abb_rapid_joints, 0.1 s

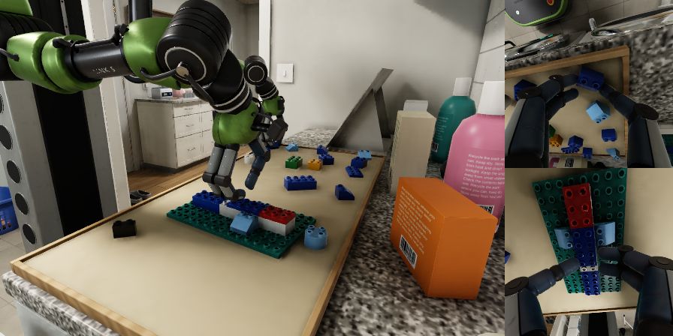R joints -6 14 82 42 -84 103, 563 -89 65, 3 5 -100, -12 -99 -5, 23, tips 0 -20 129, 12 19 130, -12 19 130. L joints 31 -13 108 -18 -63 -132, 388 409 34, 13 -13 -98, 32 94 -9, 27, tips 0 22 145, 12 -23 147, -12 -22 146. Torso joints 803. Base. Camera 793 -477 251, -46 84 -30, 88 48 0
T_ROB_R: MoveAbsJ [-6.1,13.5,82.1,41.7,-84.2,102.8], vmax, fine, tool0;
T_ROB_R: g_MoveTo 22.6;
T_ROB_R: Set_thumb [0.0,-20.5,128.9];
T_ROB_R: Set_index [11.5,19.2,129.8];
T_ROB_R: Set_middle [-11.5,19.3,129.9];
T_ROB_L: MoveAbsJ [30.7,-13.2,107.7,-18.1,-62.8,-131.8], vmax, fine, tool0;
T_ROB_L: g_MoveTo 27.3;
T_ROB_L: Set_thumb [0.0,22.0,145.1];
T_ROB_L: Set_index [11.5,-23.1,146.6];
T_ROB_L: Set_middle [-11.5,-21.5,146.2];
Set_torso [802.6];
Set_base [0.0,0.0,0.0];

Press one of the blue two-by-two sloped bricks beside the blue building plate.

T_ROB_R: MoveAbsJ [-3.3,8.0,94.6,41.6,-91.3,105.9], vmax, fine, tool0;
T_ROB_R: g_MoveTo 24.3;
T_ROB_R: Set_thumb [0.0,-21.3,129.1];
T_ROB_R: Set_index [11.5,19.6,130.1];
T_ROB_R: Set_middle [-11.5,19.7,130.1];
T_ROB_L: MoveAbsJ [30.7,-13.2,107.6,-18.2,-62.6,-131.7], vmax, fine, tool0;
T_ROB_L: g_MoveTo 0.0;
T_ROB_L: Set_thumb [0.0,2.5,137.6];
T_ROB_L: Set_index [11.5,-6.8,141.0];
T_ROB_L: Set_middle [-11.5,-7.5,141.6];
Set_base [0.0,-0.1,0.0];
